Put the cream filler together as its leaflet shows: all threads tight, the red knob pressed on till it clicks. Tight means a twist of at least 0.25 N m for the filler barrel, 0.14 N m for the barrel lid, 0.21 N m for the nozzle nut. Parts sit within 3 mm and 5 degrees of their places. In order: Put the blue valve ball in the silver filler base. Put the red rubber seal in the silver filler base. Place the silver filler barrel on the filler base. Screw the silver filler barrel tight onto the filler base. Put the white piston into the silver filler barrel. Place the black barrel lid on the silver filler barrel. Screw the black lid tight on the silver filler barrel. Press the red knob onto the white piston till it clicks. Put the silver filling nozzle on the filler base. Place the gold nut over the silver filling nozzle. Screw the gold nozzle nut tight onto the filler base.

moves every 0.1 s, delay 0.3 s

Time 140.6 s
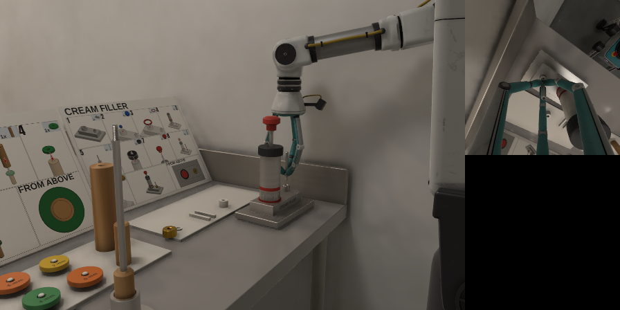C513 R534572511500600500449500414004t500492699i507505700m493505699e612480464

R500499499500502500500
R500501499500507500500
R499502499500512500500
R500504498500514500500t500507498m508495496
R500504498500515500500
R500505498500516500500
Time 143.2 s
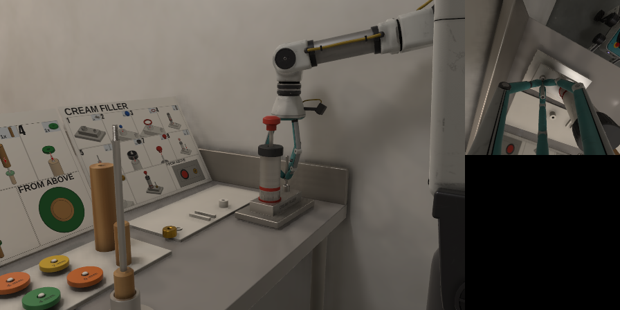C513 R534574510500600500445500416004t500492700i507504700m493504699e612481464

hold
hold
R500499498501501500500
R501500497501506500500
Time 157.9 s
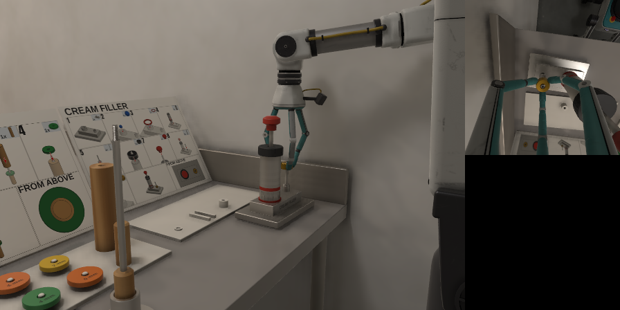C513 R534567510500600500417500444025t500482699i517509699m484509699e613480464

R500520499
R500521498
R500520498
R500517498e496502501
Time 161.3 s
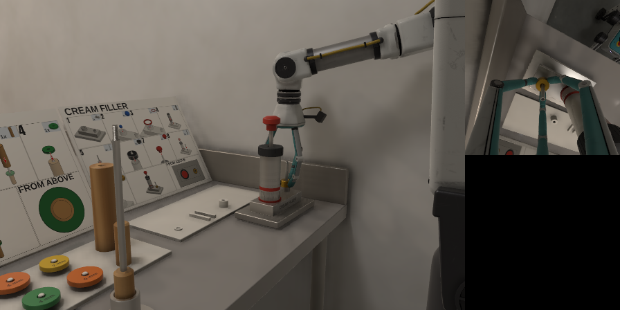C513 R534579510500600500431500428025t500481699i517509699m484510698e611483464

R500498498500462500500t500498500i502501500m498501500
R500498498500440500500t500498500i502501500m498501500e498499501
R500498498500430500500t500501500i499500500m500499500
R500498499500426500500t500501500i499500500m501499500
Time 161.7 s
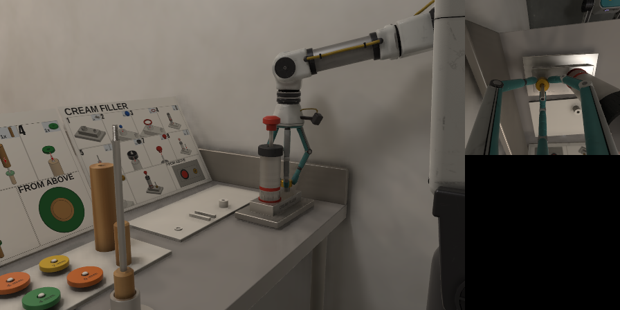C513 R534579510500600500408500462028t500479699i518510699m483510698e611483464

R501499499500428500500t500501501i498500501m500500501
R501499499501445500500t500501500i499500500
R500499498501470500500t500506499i492496498m506496499
R500498498501507500500t500512496i485492495m514492495
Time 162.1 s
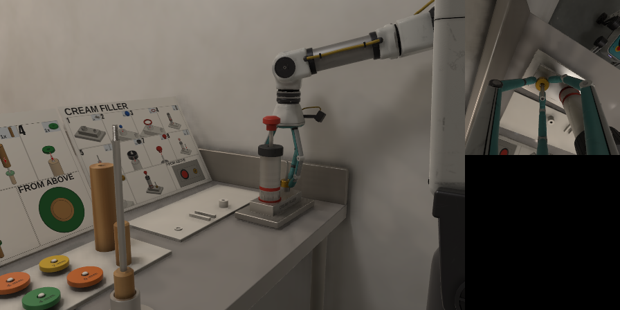C513 R534579510500600500461500408029t500479699i519510699m482510698e611483464

R500498498500539500500t500509497i488493496m511493496
R500498498500561501500e498500501
R500498498500571501500
R500498498500574501500m509494497
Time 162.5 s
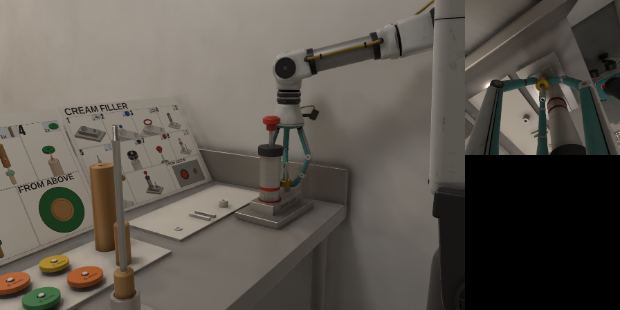C513 R534579510500600501492501400025t500481699i517510699m484509699e611483464

R500498498500571500500
R500498498500553500500
R500498498500532500500
hold
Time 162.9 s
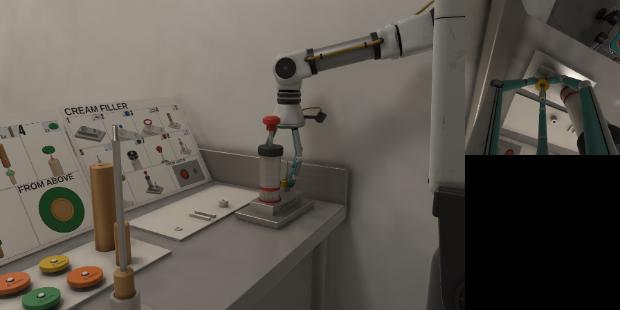C513 R534579510500600500431500428025t500481699i517509699m484509699e612483464

hold
hold
hold
R500498498500501500500t500506499i492496498m507495498
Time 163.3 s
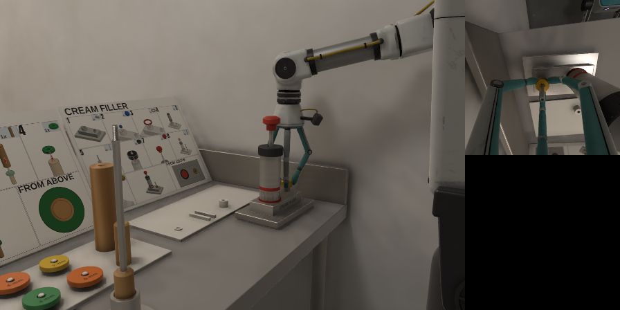C513 R534579510500600500406500466025t500481699i516509699m484509699e611483464

R500498498500498500500t500502499i497499499m502498499
R500498498500479500500t500499500i501500500m499500500
R500498498500456500500t500499500i501501500m499501500e498498501
R500498499500438500500t500499500i502501500m499502500
R500498499500429500500t500501500i501500500m501501500
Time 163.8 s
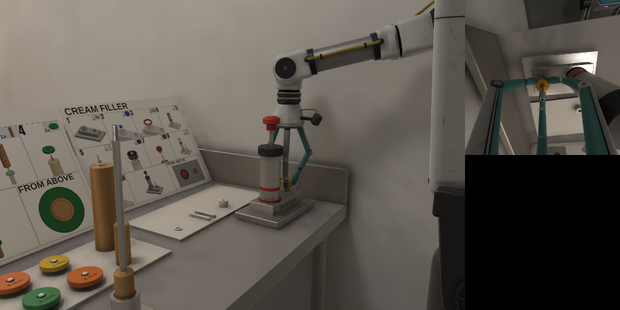C513 R534579510500600500406500467025t500480699i517509699m484509699e611483464

R500498499501426500500t500501500m501500500
R501499498501428500500i498499501
R501498498501446500500t500502500i497499500m502498500
R501498498500471500500t500507498i490495497m509495497
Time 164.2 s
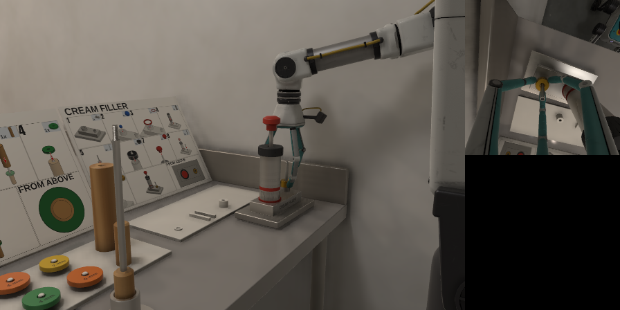C513 R534579510500600500436500423029t500479699i518510699m482511699e611483464

R500498499500507500500t500512497i485491494m515491495
R500499499500539500500t500510497i487491495m513493495
R500498499500560500500m513493495e498499501
R500498498500570500500i486492495
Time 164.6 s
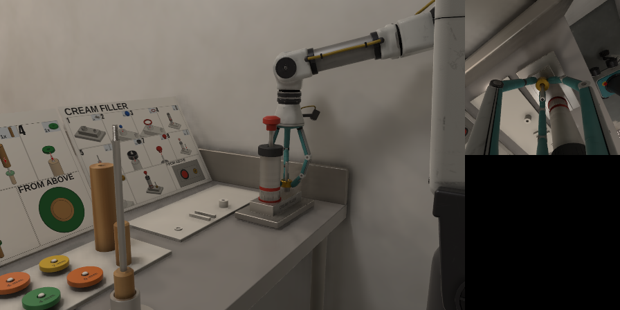C513 R534579510500600500493500400026t500480699i517510699m484509699e612483464

R500498498500574500500t500510497
R501498498500572500500t500508498i489495496m509494497
R501498498500555500500t500503499i496498499m503498499
R500498498500530500500t500499500i501500500m499500500
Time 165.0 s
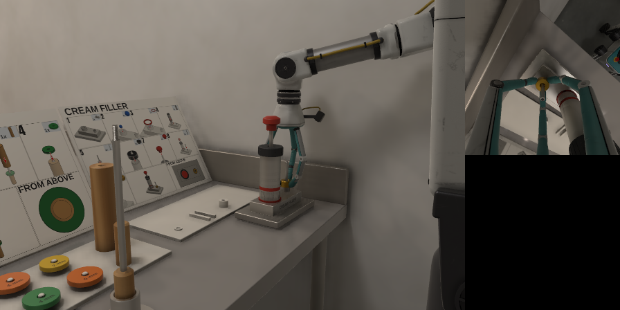C513 R534579510500600500447500415024t500481699i517509699m485509698e611483464

R500498498500493500500t500498500i501500500m499500500
R500498498500461500500t500498500i502501500m499501500
R500498498500440500500t500498500i502501500m498501500
R500499498500430500500t500500499i501500500m500500499
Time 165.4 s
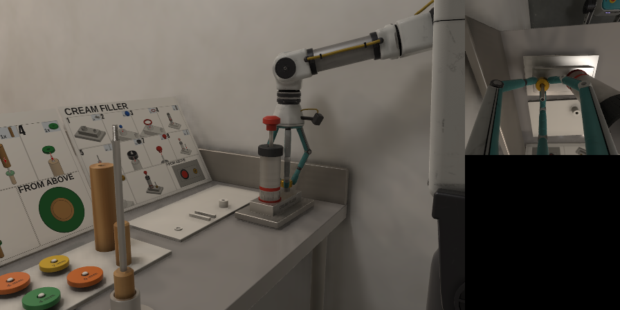C513 R534579510500600500407500464027t500480699i518509699m484510699e611483464

R500499499500426500500t500501500m501500500e498497501
R500499499500428500500t500501501i497500500m501499501
R500498499501445500500t500502501i496499500m501498501
R501498498501470500500t500499500i499501500m499500500
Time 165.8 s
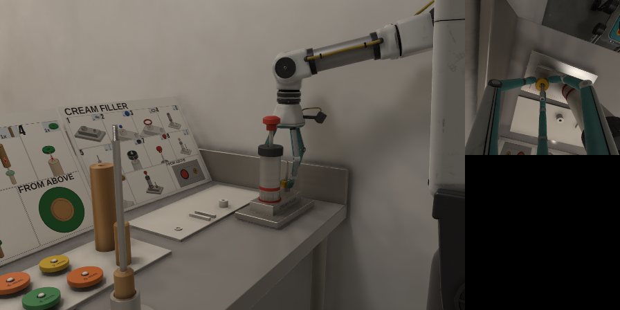C513 R534579510500600500435500424031t500478699i519510699m482511699e611483464

R501498498500507500500t500504499i494496498m505497498
R501498498500539500500t500508497i488493496m511494496
R500499499500561500500t500505499i493496498m506496498
R500499499500571500500t500505498i492496497m507495497
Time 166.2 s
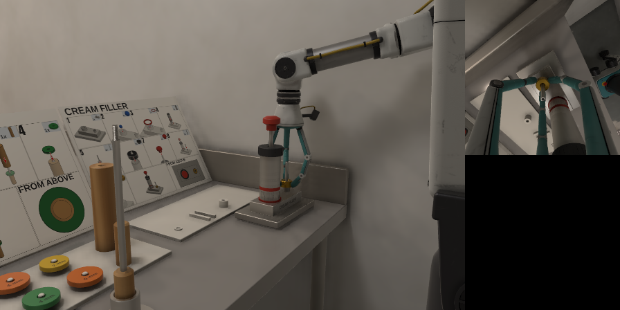C513 R534579510500600500493500400028t500479699i518511700m483510699e611482465

R500498498500574500500t500506498i490495496m509494497
R500498498500572500500t500505498i491496497m507495497
R500498498500554500500t500502500i497499500m502498500
R501498498500530500500t500499500i501501500m499501500
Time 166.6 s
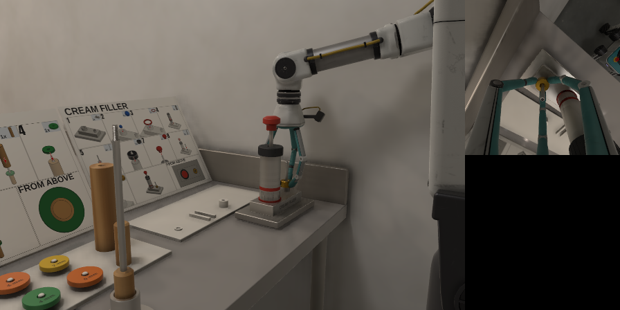C513 R534579510500600500447500415025t500480699i517509699m485510699e611483464

R501498498500493500500t500499500i502501500m499501500
R500498498500461500500t500498500i502501500m498501500
R500499499500439500500t500498500i502501500m498501500e497499501
R500499499500429500500t500501500i500500501m501500500
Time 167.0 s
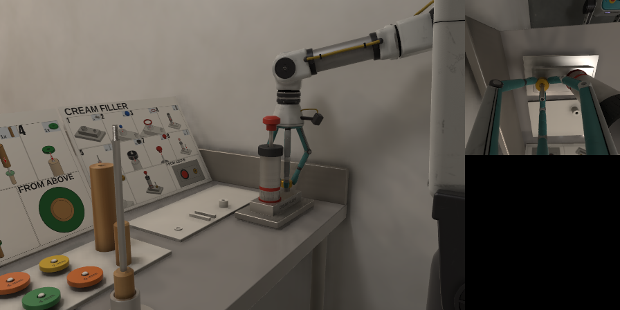C513 R534579510500600500407500464028t500479699i518510699m483510699e611483464

R500499499500426500500t500501500i501501500m499500500
R500498498501429500500t500500501i498499500m501499501
R500498498501446500500t500502501i497499500m502498501
R500498498501471500500t500503500
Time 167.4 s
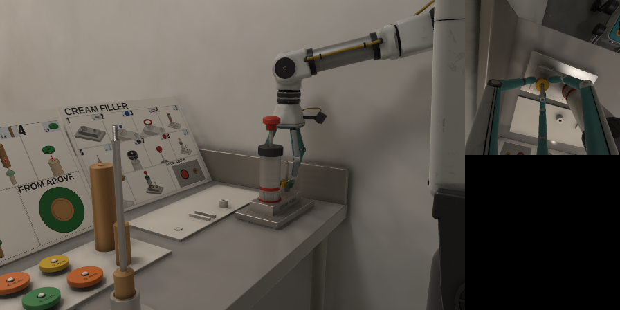C513 R534579510500600500436500423031t500478699i519511699m482511699e611483464

R500498499500507500500t500503499i495497498m505497498
R500499499500538500500t500507498i490493496m510495496
R500499499500560500500t500508497i488492495m511494495e499500500
R501498498500571500500i487494496m510493496
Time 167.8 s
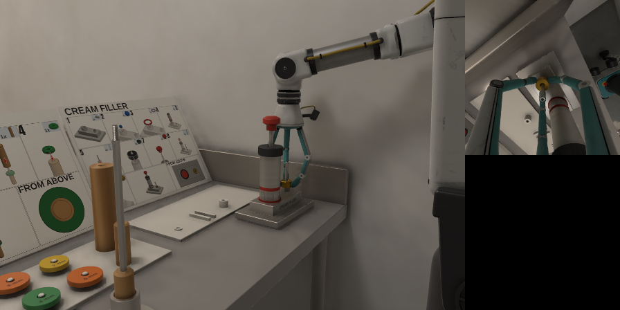C513 R534579510500600500493500400027t500480699i518511700m483510700e611483464

R501498498500574500500t500508498
R501498498500572501500t500508498i487495496
R501498498500553500500i487494496m510493496
R500498498500532500500
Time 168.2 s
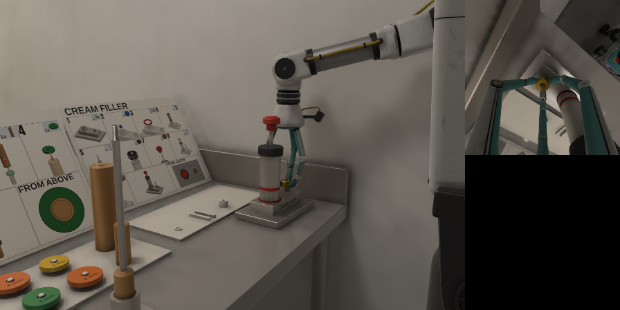C513 R534579510500600500439500421025t500481698i517509699m485509699e611483464

Rm511493496
hold
hold
hold
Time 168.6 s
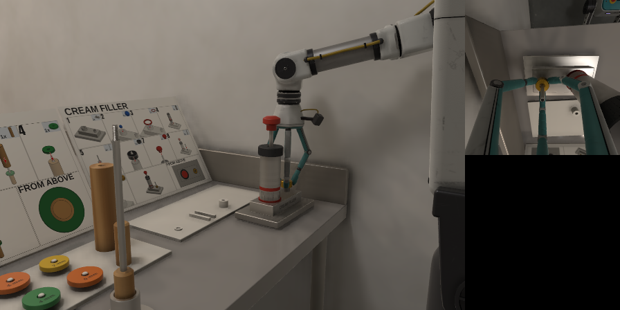C513 R534579510500600500407500463025t500481699i516509699m484509699e611483464

R500498498500501500500t500506498i491495497m508495497
R500498498500498500500t500502499i497498499m503498499
R500498498500479500500t500499500i501500500m499500500
R501498498501457500500t500499500i501501500m499501500
R501498498501438500500t500498500i502501500m499501500e499497501
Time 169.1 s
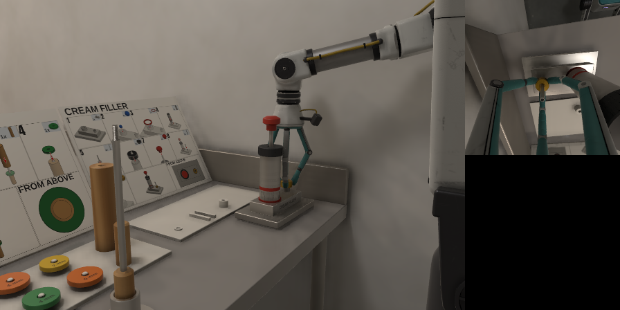C513 R534579510500600500406500467025t500480699i516509699m484509699e611483464

R501498499500429500500t500501500i501500500m500501500
R500498499500426500500t500501500
R500498499500428500500t500500501i498499501m502500501
R500498498500446500500i498499500m502499500
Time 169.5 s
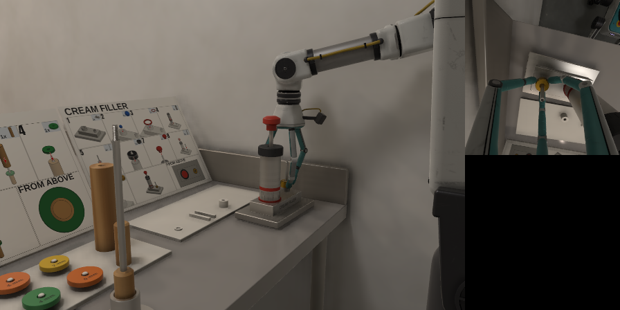C513 R534579510500600500436500423029t500478699i518510699m482510699e611483464

R500498498500470500500t500506498i491495497m508495497
R500499498500507500500t500511496i485491494m514492494
R500499499500539500500
R500498499501561500500t500507498i490494496m510495497
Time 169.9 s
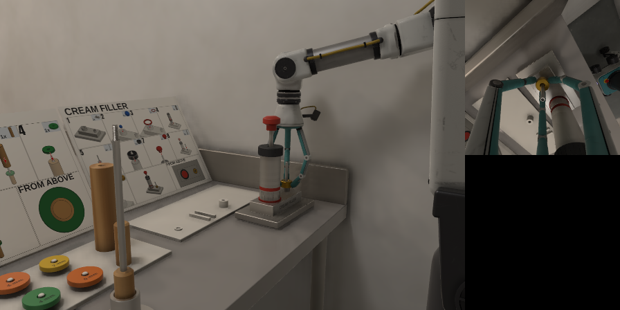C513 R534579510500600500493500400027t500479699i517510699m484509699e611483464

R501498499501571500500i489494496
R501498498500574500500i488494496m509494497e500499500
R501498498500572501500t500505499i491496497m507495498
R501498498500554500500t500502499i497498499m503498499
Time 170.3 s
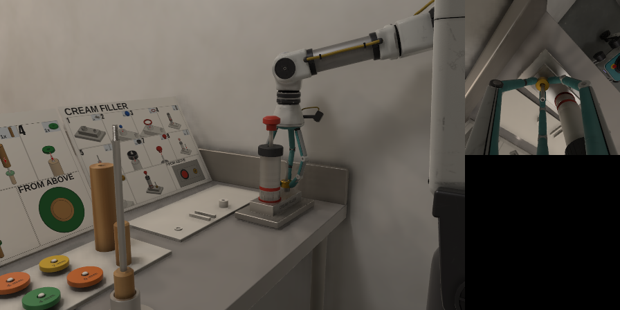C513 R534579510500600500447500415025t500481698i517509699m485509698e611483464

R500498498500529500500t500499500i501500500m500501500
R500498498500493500500t500499500i502501500m499501500
R500498498500462500500t500498500i502501500m499500500
R500499498500440500500t500498500i502501500m499500500
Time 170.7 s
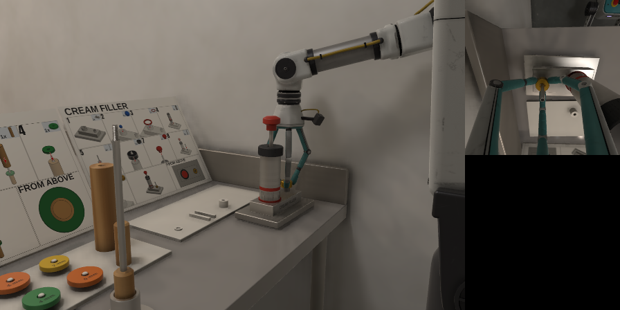C513 R534579510500600500408500460026t500480698i517509699m484510699e611483464

R500499498500429500500t500501500i499500500m501500500
R500499499500426500500t500502500
R500498499500428500500t500500501m501499500
R500498499501446500500t500498501i501501500m499500500
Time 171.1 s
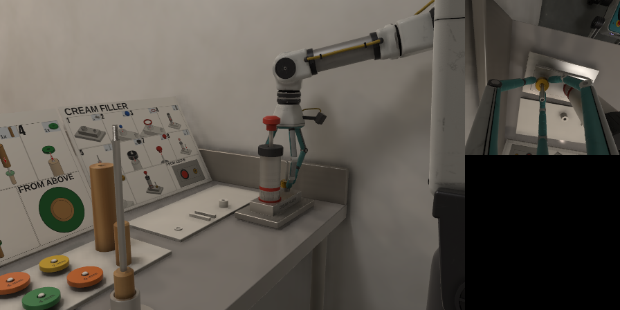C513 R534579510500600500436500424030t500478698i519510699m483511699e611483464

R501498498501470500500t500503499i494496498m506496498e499497501
R501498498501507500500t500510497i487492496m513492496
R500498499500538500500t500513496i483490494m517490494
R500498499500561500500
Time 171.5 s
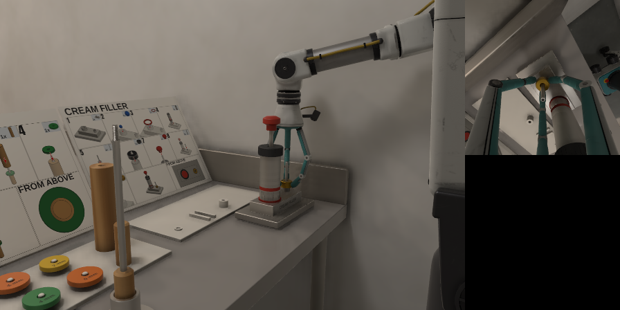C513 R534579510500600500490500400030t500478699i518511699m483510699e611483464

R501498499500571500500i483492494
R501498498500574500500
R501498498500572500500t500508498i487494496m511493496
R501498498500554500500t500503499i496498499m504498499
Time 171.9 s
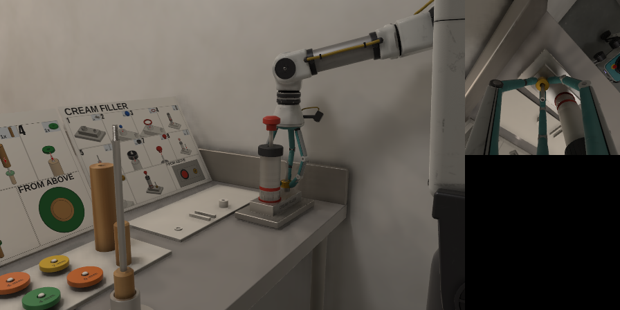C513 R534579510500600500455500410024t500481698i517509698m485509698e611483465

R501498498500530500500t500499500i501500500m500501500
R500498498500493500500i502500500m499501500
R500498498500462500500t500498500i502501500
R500499498500440500500t500498500i502501500m499500500e498498501
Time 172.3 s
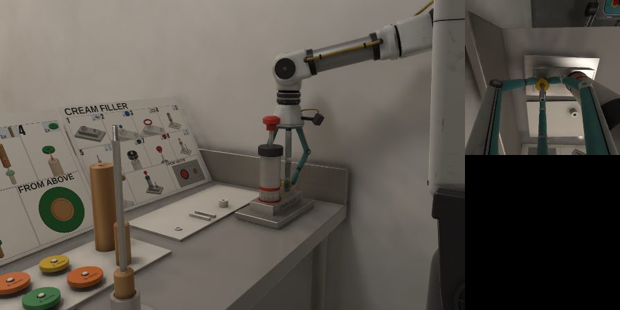C513 R534579510500600500408500460025t500480698i517510699m484510699e611483464

R500499498500429500500t500501500i499500500m502499500
R500498498500426500500m502499499
R500498499500428500500t500499501m501499500
R500498499500446500500
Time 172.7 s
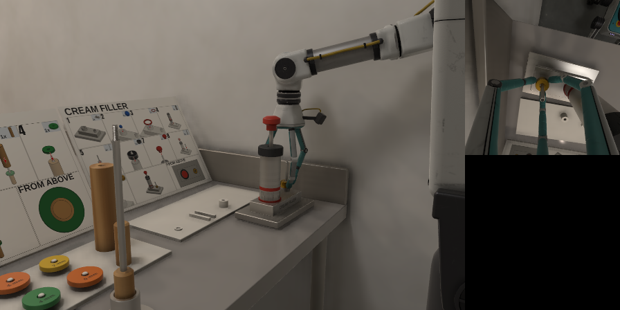C513 R534579510500600500428500430030t500478698i519510699m483511699e611483464

R500499498501470500500t500504499i493496498m507496498
R500499498501507500500t500510497i487492496m514492495
R501499499501538500500t500512496i484490494m517490494
R501498499500560500500m516491494
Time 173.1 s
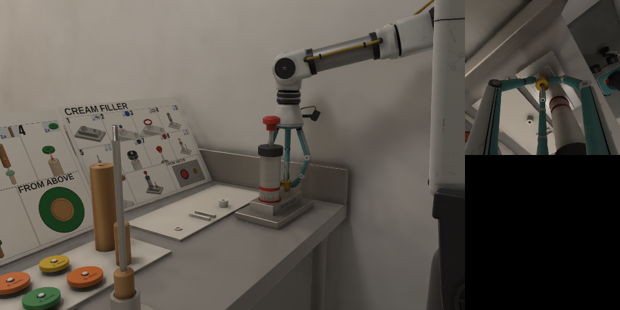C513 R534579510500600500490500400029t500478699i518511699m483510699e611483465

R501498499500571500500t500510497i484492494e498498501
R501498499500575501500
R501498498500572501500i484493495
R501498498500553500500
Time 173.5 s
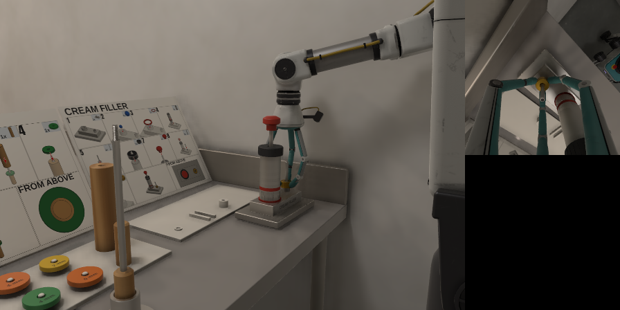C513 R534579510500600500456500410024t500481698i517509698m485509698e611483464

R501498498500531500500
hold
R501498498500505500500
Rt500505499i490495497m510494497
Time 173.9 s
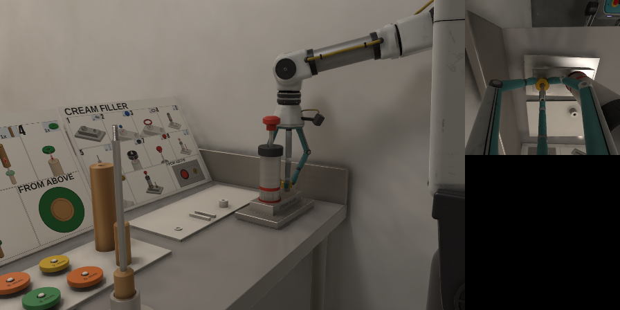C513 R534580510500600500407500463024t500481698i516509698m485509698e611483465

Rt500506499i488494496m512493496
Ri490495497m510494497
R500498498500501500500t500502499i497498499m504498499
R500498498500498500500t500500499i501500500m500500499
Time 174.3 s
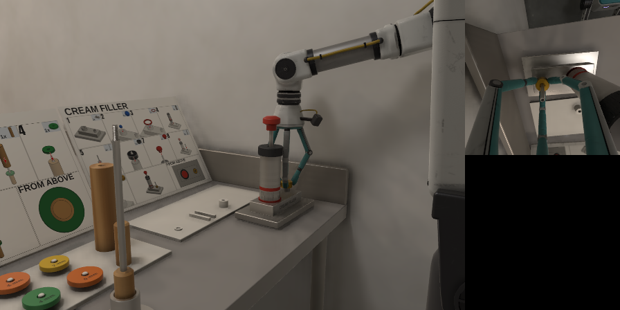C513 R534579510500600500406500467025t500480698i516510699m485509699e611483464

R500498498500479500500t500499500i501501500m499500500
R500498498500457500500t500498500i501501500m499501500
R500498498500438500500i501501500m499501500
R500499498501429500500t500501500i499499500m502500500
R500499498501426500500
R500498499501428500500t500499502i499499501m501499501
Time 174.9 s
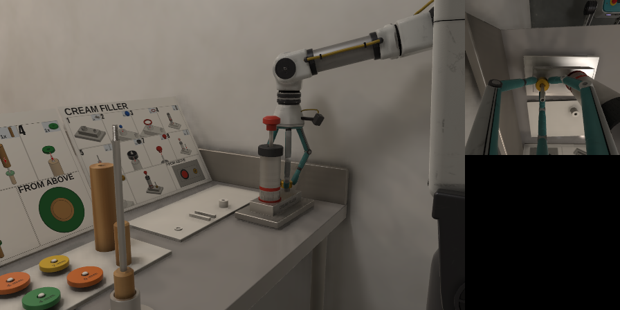C513 R534579510500600500417500445029t500478698i518511699m482510699e611483464

R500498499500446500500t500499501i499499500m502499500
R500498499500471500500t500505499i492495497m509495497
R500499498500507500500t500511496i486491494m515492494
R501498499500539500500t500511496i484490494m516491493e498498501
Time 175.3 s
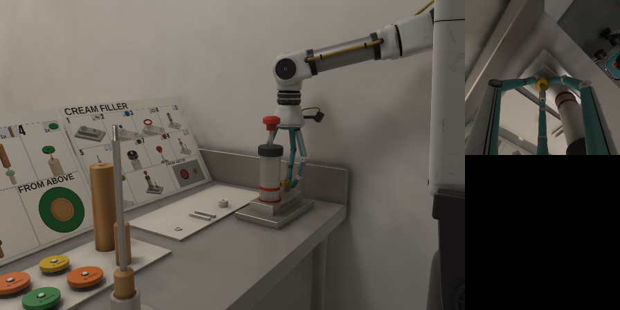C513 R534579510500600500470500405029t500478699i518511699m483510700e611483464

R501498499500560500500
R501498499500570500500i484492494
R501498498500574500500
R501498498500572500500t500507498i488494496m511493496
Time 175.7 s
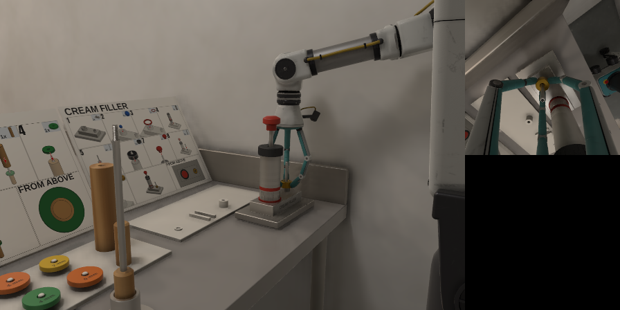C513 R534580510500600500481500402024t500481698i517509699m485509699e611483464

R501498498500555500500t500502499i496498499m504498499
R501498498500530500500t500499500i501500500m500501500
R501498498500493500500t500499500i502500500m499501500
R500498498500461500500t500498500i502501500m499500500
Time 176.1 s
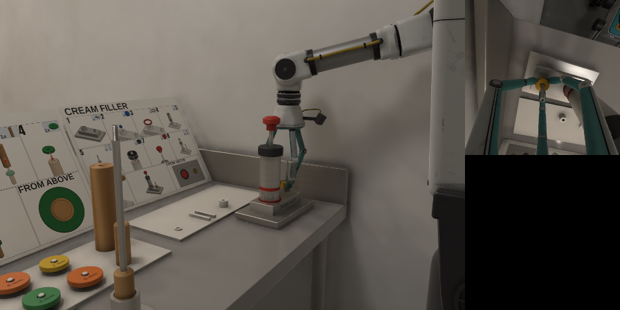C513 R534580510500600500418500442024t500481698i516509698m485508698e611483464

R500498498500440500500t500498500
R500498498501430500500t500501500i499500500m502499499e498499501
R500498498501426500500t500503500
R500498499501428500500t500499502i499500501m502499501
